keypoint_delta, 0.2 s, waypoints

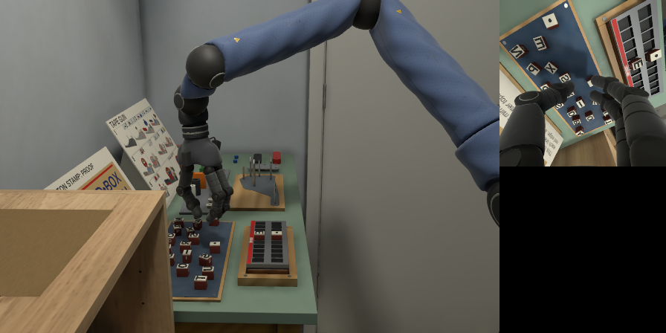R -108 425 1036, 9 99 -6, 84 -10 -54, 27, tips 0 -26 177, 15 24 178, -15 24 178. Base. Camera 523, 0 29 96, 100 1 0

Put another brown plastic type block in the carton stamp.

R474517508486499497506501520t500500500i500500500m500501500 B500500500
